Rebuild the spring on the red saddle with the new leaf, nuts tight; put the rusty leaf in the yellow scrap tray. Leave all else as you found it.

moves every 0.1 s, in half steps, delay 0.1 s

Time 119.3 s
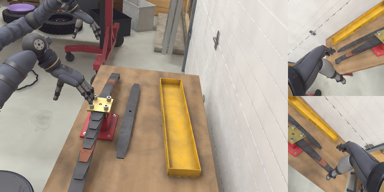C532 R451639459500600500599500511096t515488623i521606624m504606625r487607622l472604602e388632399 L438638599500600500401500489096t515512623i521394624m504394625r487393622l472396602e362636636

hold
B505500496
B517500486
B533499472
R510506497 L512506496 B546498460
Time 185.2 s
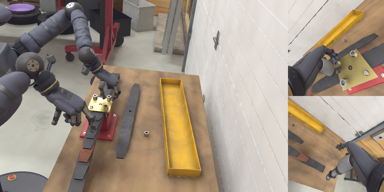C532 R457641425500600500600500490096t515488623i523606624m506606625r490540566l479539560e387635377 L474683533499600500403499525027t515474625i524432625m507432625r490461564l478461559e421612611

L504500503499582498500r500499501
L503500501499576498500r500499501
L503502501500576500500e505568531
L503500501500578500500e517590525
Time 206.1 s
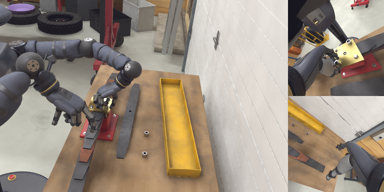C532 R457641425500600500600500490096t515488623i523606624m506606625r490540566l479539560e387635377 L474684515500600499600500503026t515474624i524433625m506432625r490460566l479460559e447640569

hold
hold
L499500498500494500500t500496500i500503500m500504500
L500500500500490500500e497492508
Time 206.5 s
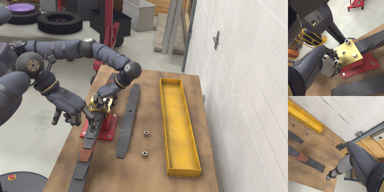C532 R457641425500600500600500490096t515488623i523606624m506606625r490540566l479539560e387635377 L474684515500600500600500503026t515474624i524433625m506432625r490460566l479460559e447640569

L499500503500488500500i500503500m500504500e497492513
L498500501500488500500t500497500i500503500m500504500
L500500500500488500500t500497500i500503500m500504500
L500500500500486500500t500501500i500503500m500504500
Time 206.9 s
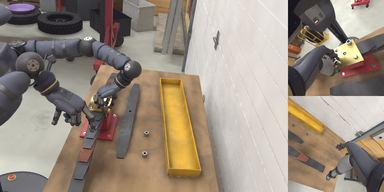C532 R457641425500600500600500490096t515488623i523606624m506606625r490540566l479539560e387635377 L473684515500600500599500511018t515470624i524437625m506438625r490460566l479460559e447639571

L500500500500478500500t500502500i500503500m500504500
L500500500500462500500i500504500m500499500
L501500502499430498500t501496499i500501500m500501499e488498569
L502500504499400498500t501488497i499503498m500505497r500500498l500500498
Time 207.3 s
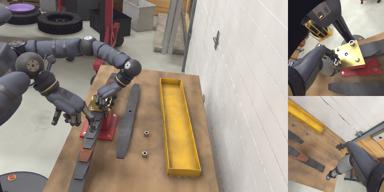C532 R457641425500600500600500490096t515488623i523606624m506606625r490540566l479539560e387635377 L473684515500600500594500534017t515471624i524439625m506439625r490460566l479460559e446639579

L500498504500386500500t502481494i498507497m500509496r500500497e469490607
L499498503500384500500t502482494i498508497m500510496l501500497
L498498501499384498500t502484495r500500497e451472599
L498498501497386499500r500500497l501500498
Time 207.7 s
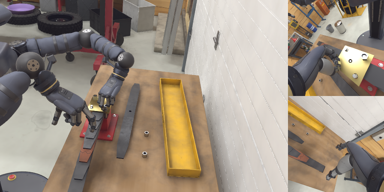C532 R458641425500600500600500490096t515488623i523606624m506606625r490540566l479539560e387635377 L474684515500600501540499592013t515467623i524439625m506439625r490460563l479460557e438636600

L498498501497398499500r500500497l500500498e455450557
L500498500497410499500r500500497l500500498e462436531
L499498498500418500500e465418506
L497498499500422500500r500499497l500499498
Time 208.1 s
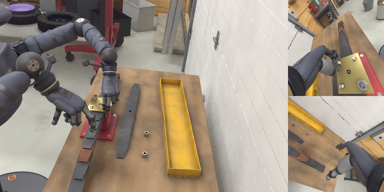C532 R457641425500600500600500490096t515488623i523606624m506606625r490540566l479539560e387635377 L473684515500600500470500595012t516467624i524439625m506440625r490460560l479460554e430623608

L497498499500426500500t501486495i499506498m499509496l500499498
L497498499500426500500t501487496l500499498e487442471
L497498499500424500500t501485495i499507498r499499499e505480475
L499498498500420500500t501484495m500510496l500499499e523516479
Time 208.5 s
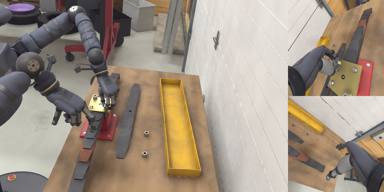C532 R457641425500600500600500490096t515488623i523606624m506606625r490540566l479539560e387635377 L473684515499600500420500560012t515467623i524440625m506439625r490459557l479459552e427612603

L499500498500412500500r500499499e531516464
L499498498502400499500r500499499
L499498498502390499500
L501498497502384499500e524472389
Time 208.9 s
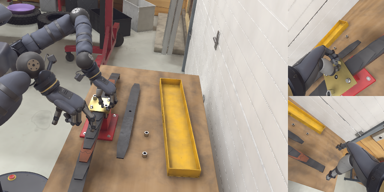C532 R457641425500600500600500490096t515488623i523606624m506606625r490540566l479539560e387635377 L473684515500600500400500505012t515467624i524440625m506439625r490458556l478458551e433612590

L502500499500382500500
L502498499500382500500e517494393
L500498500501384502500
L500500500501384502500e509508408
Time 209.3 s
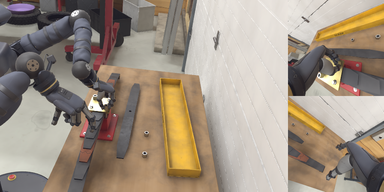C532 R457641425500600500600500490096t515488623i523606624m506606625r490540566l479539560e387635377 L473684515500600500438500421012t514467624i524440625m506440625r490458556l478458551e437610569

L502500499501384502500
L502498499500384500500
L500498500498392501500e514532457
L500500500498414501500e505516466
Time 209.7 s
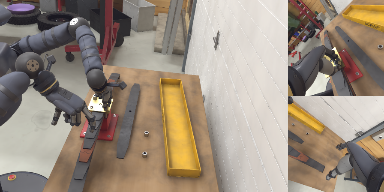C532 R457641425500600500600500490096t515488623i523606624m506606625r490540566l479539560e387635377 L473684515501600500507500400012t514467624i524440625m506439625r490458556l478458551e439615556

L500500500501440502500t503483494m499511495r500499499e490490462
L499498498500470500500e486480471
L500500500498490501500t503486496i499504499m500509496
L500500500
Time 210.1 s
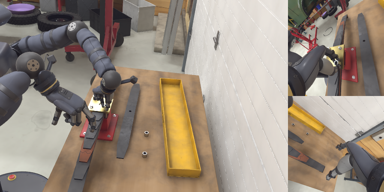C532 R457641425500600500600500490096t515488623i523606624m506606625r490540566l479539560e387635377 L473684515501600501542500409012t515467624i524440625m505440625r490457556l478458551e438613550

Lt501490497i499504499m500508496
L500500500500502500500t500493498i499502499m500505498
L500500500500506500500t500498500i500501500m500501500
L500500500500512500500t500501500i500499500m500499500
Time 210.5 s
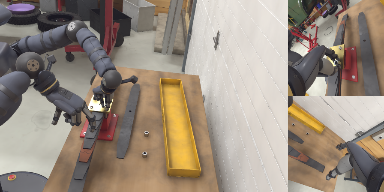C532 R457641425500600500600500490096t515488623i523606624m506606625r490540566l479539560e387635377 L473684515500600500542500409013t515467624i524439625m506439625r490457556l478458551e438613550

L499500498500520500500t500502500i500498500m500498500
L499500498500530500500t500503500i500496500m500497500
L500500500500546500500t500504500i500495500m500494500r500500501l500500501
L498500501499566498500r500501504l501502503e485468519
